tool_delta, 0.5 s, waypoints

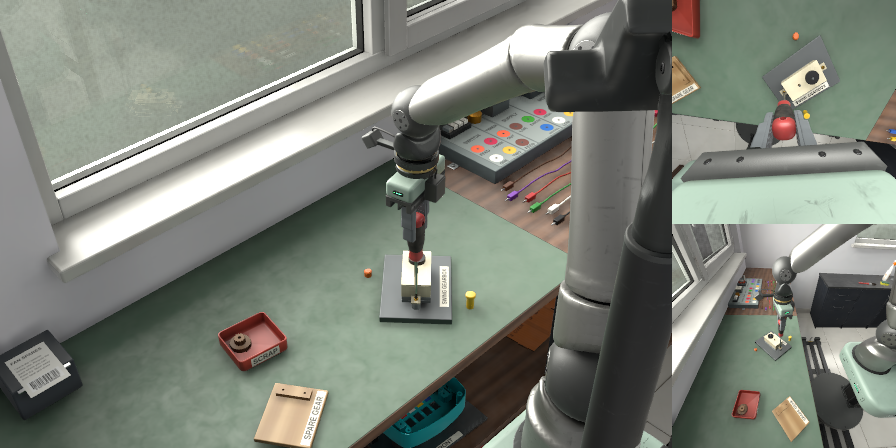R 86 833 1053, -1 100 1, 56 0 83, 28. Base. Camera 1026, -3 61 79, 100 6 0

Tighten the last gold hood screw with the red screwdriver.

R499501503499501632491
